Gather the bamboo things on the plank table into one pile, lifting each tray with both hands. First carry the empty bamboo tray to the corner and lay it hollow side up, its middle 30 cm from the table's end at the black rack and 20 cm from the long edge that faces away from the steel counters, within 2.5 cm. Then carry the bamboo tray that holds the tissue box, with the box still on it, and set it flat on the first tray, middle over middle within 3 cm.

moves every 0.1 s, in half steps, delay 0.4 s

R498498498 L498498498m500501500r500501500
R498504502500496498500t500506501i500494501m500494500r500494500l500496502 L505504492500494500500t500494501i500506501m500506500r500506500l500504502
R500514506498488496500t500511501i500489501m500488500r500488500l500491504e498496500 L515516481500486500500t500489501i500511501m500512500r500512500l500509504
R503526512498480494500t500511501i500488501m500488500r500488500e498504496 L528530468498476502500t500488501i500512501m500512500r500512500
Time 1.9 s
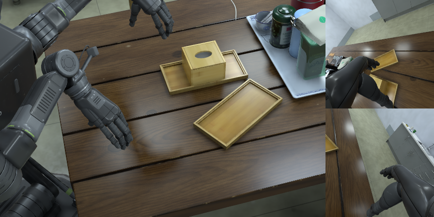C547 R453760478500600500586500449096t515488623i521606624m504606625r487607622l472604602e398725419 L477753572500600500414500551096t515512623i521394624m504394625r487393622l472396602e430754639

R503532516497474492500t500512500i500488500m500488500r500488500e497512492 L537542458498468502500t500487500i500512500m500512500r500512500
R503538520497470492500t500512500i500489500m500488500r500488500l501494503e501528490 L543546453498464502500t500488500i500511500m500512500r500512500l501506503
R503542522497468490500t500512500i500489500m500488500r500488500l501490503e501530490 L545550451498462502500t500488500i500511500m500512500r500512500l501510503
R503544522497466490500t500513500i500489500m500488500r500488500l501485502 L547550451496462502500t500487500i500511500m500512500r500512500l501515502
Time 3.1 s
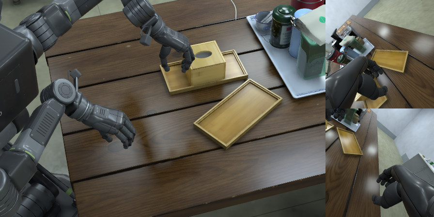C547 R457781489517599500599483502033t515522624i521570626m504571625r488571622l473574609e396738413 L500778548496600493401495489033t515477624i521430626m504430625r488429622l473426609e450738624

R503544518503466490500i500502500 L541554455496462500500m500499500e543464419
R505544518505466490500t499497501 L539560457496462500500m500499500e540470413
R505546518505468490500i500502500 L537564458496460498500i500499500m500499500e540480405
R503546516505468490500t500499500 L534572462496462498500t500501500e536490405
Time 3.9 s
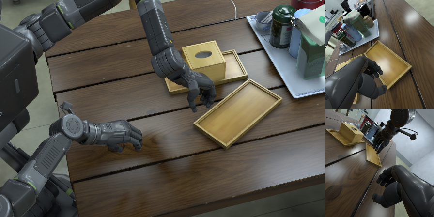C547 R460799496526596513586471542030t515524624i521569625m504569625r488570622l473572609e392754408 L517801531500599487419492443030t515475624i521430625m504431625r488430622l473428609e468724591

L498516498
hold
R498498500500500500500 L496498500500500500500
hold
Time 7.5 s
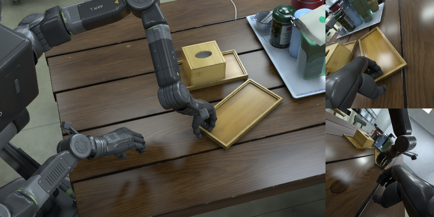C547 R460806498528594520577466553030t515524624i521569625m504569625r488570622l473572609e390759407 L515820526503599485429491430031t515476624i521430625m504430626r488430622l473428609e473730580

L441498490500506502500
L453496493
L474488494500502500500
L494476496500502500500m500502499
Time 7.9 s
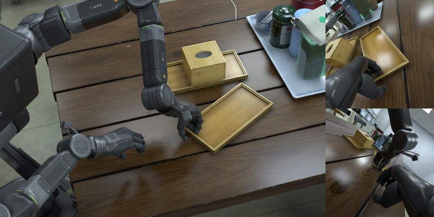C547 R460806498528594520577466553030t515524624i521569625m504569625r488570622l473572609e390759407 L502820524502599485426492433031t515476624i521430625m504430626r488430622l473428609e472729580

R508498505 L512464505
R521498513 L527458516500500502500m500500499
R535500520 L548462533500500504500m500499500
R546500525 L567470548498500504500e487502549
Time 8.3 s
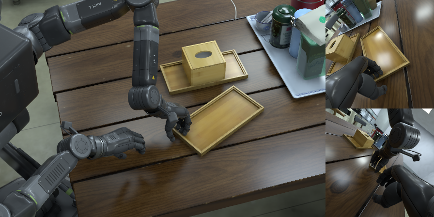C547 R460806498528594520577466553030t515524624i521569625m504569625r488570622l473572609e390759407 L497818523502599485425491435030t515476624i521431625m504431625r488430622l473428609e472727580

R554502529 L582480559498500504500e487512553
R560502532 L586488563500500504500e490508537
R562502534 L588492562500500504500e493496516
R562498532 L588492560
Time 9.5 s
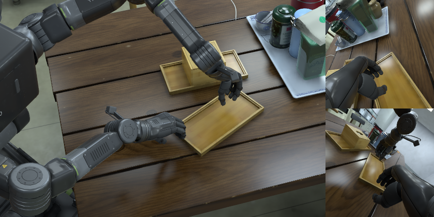C547 R493809515528594520577466554030t515524624i521569625m504569625r488570622l473572609e411755434 L542810554493598483425484435030t515476624i521431625m504431625r488430622l473428609e469729593

R508514503 L521516515
L506504504
R496498500
hold
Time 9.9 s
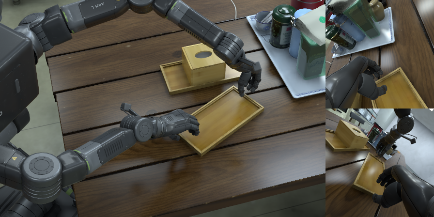C547 R501813519528594520577466554030t515524624i521569625m504569625r488570622l473572609e414760442 L555814563491598483426482436030t515476624i521431625m504431625r488430622l473428609e472735587

hold
hold
hold
L494494498
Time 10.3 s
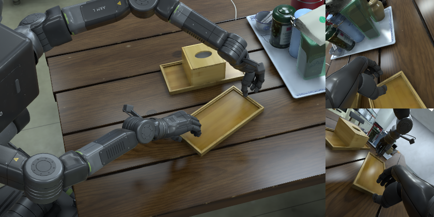C547 R501814519528594520577466554030t515524624i521569625m504569625r488570622l473572609e414761443 L557815564492598483426483436030t515476624i521431625m504431625r488430622l473428609e473736586

hold
hold
L496496500
hold
hold
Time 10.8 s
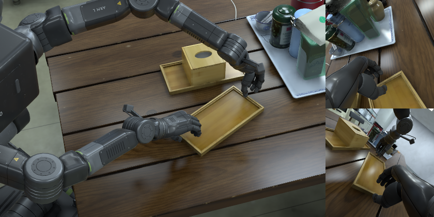C547 R502814519528594520577466553030t515524624i521569625m504569625r488570622l473572609e414761443 L556815564492598483426483435030t515476624i521431625m504431625r488430622l473428609e473736586

R502510498e499518510 L497508492e505502484
R506522498e497534514 L497520486e508502471
R508530497e499534518 L495528484e510502463
R510524497 L495526486e508502467
R508514503 L491512489500502500500e505498480
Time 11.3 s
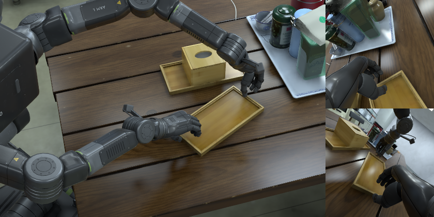C547 R502814519528594520577466553030t515524624i521569625m504569625r488570622l473572609e414762443 L556815563492598483426483435030t515476624i521431625m504431625r488430622l473428609e473736586

R509502509 L487500489
R509496509 L483494489500500500500
R509496509 L485496489
R505496508 L487498489m500501500
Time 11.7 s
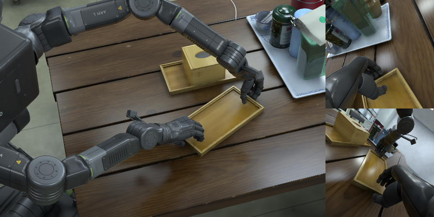C547 R505820519528594520577466554030t515524624i521569625m504569625r488570622l473572609e414767446 L556821560491598484425483436030t515476624i521431625m504431625r488430622l473428609e474735580

R504496506t500504500 L489496489
R502490504t501507499 L489490491m500504499
R500480504t501509499 L492480493i500505499m500505499r500504499
R498464502t501512499 L494464494i500506499m500506499
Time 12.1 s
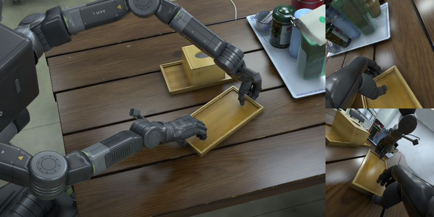C547 R506819521528594519577466554035t514519625i521569625m504569625r488570622l473572609e415766449 L554820559492598484425483436033t515476624i521428626m504428626r487428622l473428609e473733580

R496448502t502515498 L494450496i500507499m500507499r500505499
R494440502t502517498 L494442496i500507499m500507498
R494444502t502518497 L494448496i500507499m500507498r501505499
R496462502t503519497 L496466494i500507499m500507498
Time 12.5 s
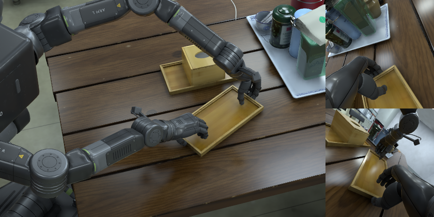C547 R507816521528594519578466553039t514515625i521569625m504569625r488570622l473572609e415765449 L554816559492598484425483436033t515476624i521428626m504428626r487428622l473428609e473731581

R498482504t503519497
Rt503519497 Lm500507498r500504499
Rt503519496 Li499507498
Rt503520496 L492496493
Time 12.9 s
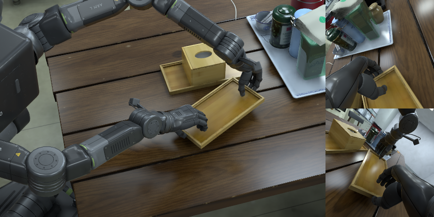C547 R506808520528594519577466553036t514519625i521569625m504569625r488570622l473572609e415759447 L554808559492598484425483436031t515476624i521429626m504429626r488430622l473428609e471727583

R496492504t503521496 L489496491m501507498
R486490499502502498500 L481494483i500508499m501508498
R473488490t504521495 L470494472498502502500
R457484479502504498500t504522495 L455490457498506500500
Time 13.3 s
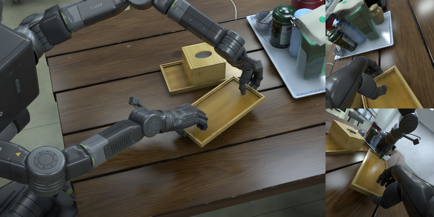C547 R506808520528594519578467554034t514520625i521569625m504569625r488570622l473572609e415759447 L554808560492598484425483436031t515476624i521430625m504429626r487430622l473428609e471727583

R444484470502506498500 L442488446500506500500
R431486462502506498500t503522495 L432488436500508502500i499508498
R423490457502506500500t503522494 L423494429498508502500i499509498m500509497
R419496455502508500500t503522494 L419500427498508502500e494480496
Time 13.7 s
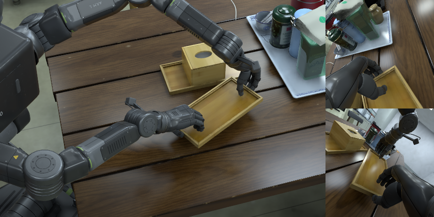C547 R501807517528594518578467552032t515522625i521569625m504569625r488570622l473572609e413759440 L550807556492598484424483437031t515476624i521430626m504430626r487430622l473428609e470724584

R417500455502508498500e450532435 L417504425498508502500e498490496
R419502455502508498500t504522494e448532439 L417506425498508502500r500504499e499494490
R419504453502508500500e444528441 L415510423498508502500i500509497m500509497e503504490
R421502453502508500500e442522446 L417506423498510502500e505502484
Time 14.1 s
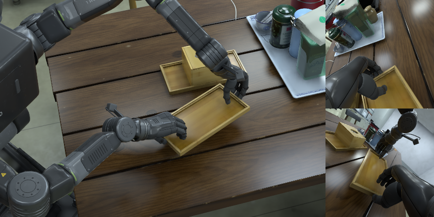C547 R486806508529594517581466548031t515523625i521569625m504569625r488570622l473572609e405762425 L537806544491598485421484441031t515476624i521430626m504430626r487430622l473428609e468718584

R421504455500506498500 L417508425498510502500e504498476
R427514459500506498500 L421520429498508502500i500509498m500509497e510512473
R437526462500506498500t503522494 L428532439498506502500e514522471
R460542477 L447546455498504504500e516530473
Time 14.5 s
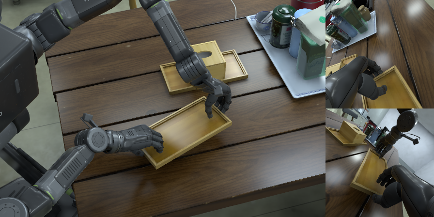C547 R468808497530594515584466542031t515524624i521569625m504569625r488570622l473572609e393767412 L521808530490598485417484446031t515476624i521430625m504430625r487430622l473428609e468717582

R481548491502502498500 L468552474m500510497r501504499
R498540500 L483546487498502502500
R502526502t504523494 L487532491m501510497
R504510504 L487516491
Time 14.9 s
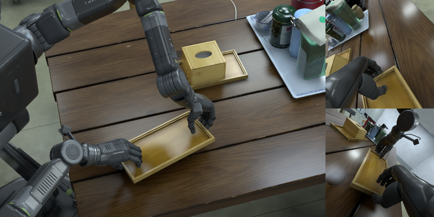C547 R457813490530594514585467540031t515524624i521569625m504569625r488570622l473572609e381773405 L511813521490598486416484449031t515476624i521430625m504430625r487430622l473428609e470720577

hold
Li499510499r500504499
hold
hold
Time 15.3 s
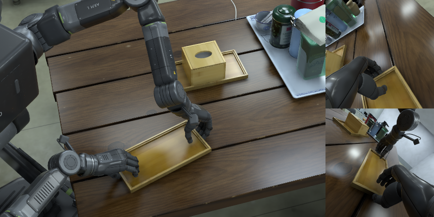C547 R456820490530594514586466540030t515524624i521569625m504569625r488570622l473572609e379778405 L511820520490598486415484449031t515476624i521430625m504430625r488430621l473428609e472723575

R500498500t504516495i500505500m500506500r500506500l500505500 L490500493t500506500i500503498m500504497r500497499l500494500
R496500498t504513496i500507500m500508500r500508500l500507500 L494500496i500502498m500503497r500496499
R492500497t504510496 L498500498i500501498m500502498r500496500
R490498495t502507498 L502500500i500501499m500502499r500497501
R486496493t501502499 L504498502m500501500r500498501
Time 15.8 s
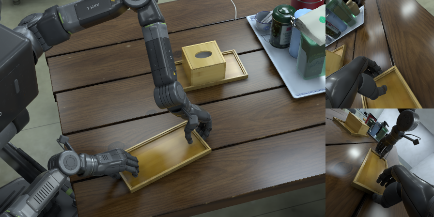C547 R455820490530594514586467540030t515525624i521570625m504570625r488571622l472573609e379777405 L511820520490598486415484449032t515477624i521430626m504430625r488430621l473427609e472723575

R483494491t500498500 L506496506i500499500m500499500
R483494489t498492502 L506494506i500497501m500498501r500499500
R485490491t497487503 L504490506i500496501m500496501
R490480497500498500500t498488502 L500470506502502500500i500496501m500496501
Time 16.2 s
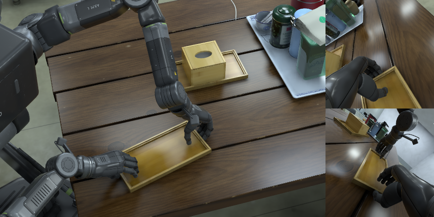C547 R454821488531594514585466540029t518532622i521576625m504577625r488578622l472579609e377778404 L511821520489598485415483450037t515481624i521430624m504430624r488425621l473422609e472724575

R494468498 L495450512504506500500m500497501
R496454504500496500500t499496500 L484436533504510500500
R499446510500494500500 L474436560506514498500
R501442522500492500500 L465448580506514498500
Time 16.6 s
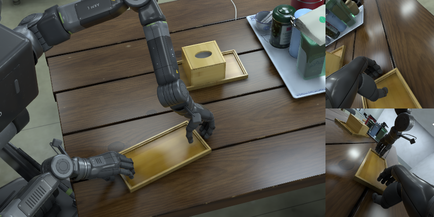C547 R451818487531594515585465540042t516519624i521576625m504577625r488578622l472579609e374777402 L513817522489598486415483450041t515482624i521425625m504426625r488424622l473422609e471723577

R502442534500490500500 L460466591506512500500
R503450546500490500500 L458480597506512500500
R504462558500490500500 L458490597506512500500
R504478564500492500500 L456496599506512500500
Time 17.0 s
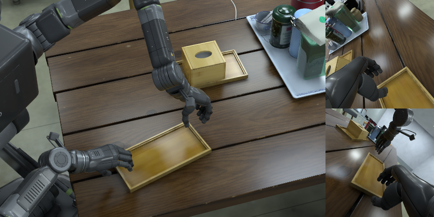C547 R451809489531594516584465543045t515517624i521576625m504577625r488578622l472579609e377770402 L508807532489599490411486457042t515482624i521425625m504425625r488424622l473422609e466716590

R506488566500492500500 L458498595506510498500e435564614
R503496554500494500500 L463502579506508498500e440576596
R503500540500496500500 L472502560504506500500
R500502532500496500500 L477504550504506500500
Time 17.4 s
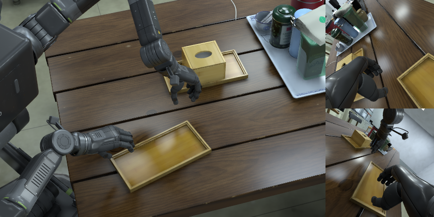C547 R452801500529594518580466548045t515517624i521576625m504577625r488578622l472579609e387766407 L500805552489599494408487464042t515482624i521425625m504425625r488424622l473422609e455720613

R502502532500496498500 L477504546504506500500e441650556
R502506534500496498500 L473514548504508500500e431682543
R502510534500496500500 L472524556504508500500e418668527
R500514530500496500500 L474534560506506500500e417618519
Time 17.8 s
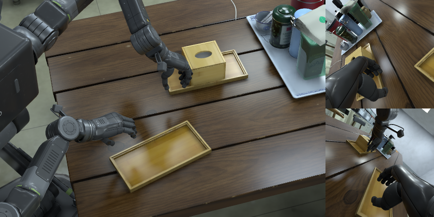C547 R453801510528594519579466551045t515517624i521576625m504577625r488578622l472579609e394767413 L495805566490599497406489468042t515482624i521425625m504425625r488424622l473422609e443738630

R499516522 L483536541504504498500
R499516510502498500500 L489532521504504498500
L495518508
R498502500
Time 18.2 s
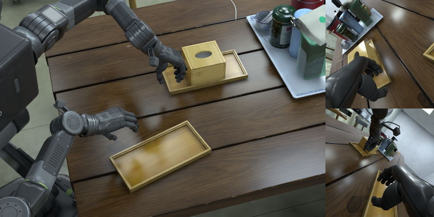C547 R454804517528594519577466554045t515517624i521576625m504577625r488578622l472579609e398769418 L490810577490599500404490473042t515482624i521425625m504425625r488424622l473422609e428770637

hold
hold
hold
hold
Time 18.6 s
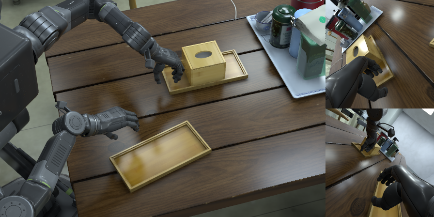C547 R454806518528594520577466554045t515517624i521576625m504577625r488578622l472579609e398771419 L488815580491600501404492475042t515482624i521425625m504425625r488424622l473422609e423774637

L500498498
hold
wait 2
R500494504502496496500t500505500i500495500m500495500r500495500l500495500 L500508498t500495500i500505500m500505500r500505500l500505500
R501492510504492494500 L500518498
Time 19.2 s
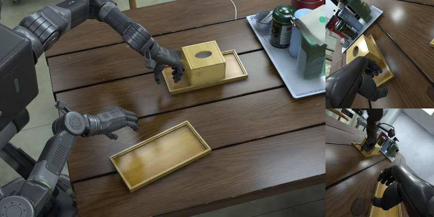C547 R454806518528594520577466554045t515517624i521576625m504577625r488578622l472579609e398771419 L489815580491600501404491475042t515482624i521425625m504425625r488424622l473422609e424774637

R501496514504490494500t500505500m500495500r500495500l500495500 L498524498t500495500i500505500m500505500r500505500
R501500514504490496500t500504500i500496500m500496500r500496500l500497500 L498520498500498500500t500497500i500502500m500501500l500502500
R501502510i500499500m500499500 L494512494t501491498i500505499m500503499
R500500502502498498500t501511498i500494499m500497499 L493502488t500499500i500501500m500501500
R498498500t500501500i500499500m500499500l500499500 L491498483
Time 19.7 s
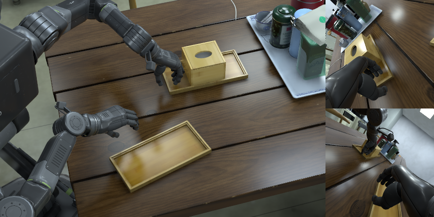C547 R455805520530593523573462557036t515521624i521572625m504572625r488573622l472574609e398771419 L489818580491600501404491475033t515477624i521430625m504429625r488429621l473427609e424774637

Rt500507498i500496499m500497499 L491496481
Rt499496501i500502501m500500501 L491498481500498500500i500499500
Rm500501500 L493498478500496500500
L490498469500494500500e538468492
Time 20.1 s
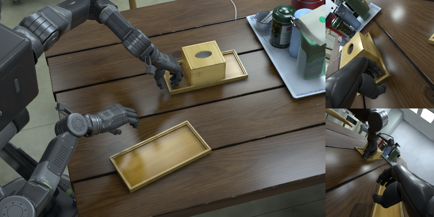C547 R455806522530592525571461558025t516528623i521567625m504569625r488570622l472572609e398772420 L488820578491600501404491474027t515474624i521432625m504431625r488430621l472428609e425774637

L487498461500492500500e547464487
L487498457500488500500e545494479
L487498455498488500500e534538466
L487498447498488500500
